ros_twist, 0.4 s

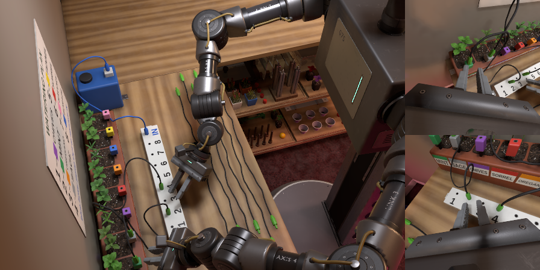R 610 94 80, 59 47 -66, 65 -76 3, 19. L 695 313 168, 67 -33 -66, -46 -89 -2, 19. Camera 631 745 1196, -10 -60 -79, -99 17 -1

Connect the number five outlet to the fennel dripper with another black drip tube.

right_twist: {linear: {x: -0.054, y: -0.159, z: 0.075}, angular: {x: -0.57, y: 0.24, z: 0.28}}
right_gripper: {position: 0.019}
left_twist: {linear: {x: -0.108, y: -0.015, z: 0.026}, angular: {x: 0.50, y: 0.36, z: -0.31}}
left_gripper: {position: 0.019}
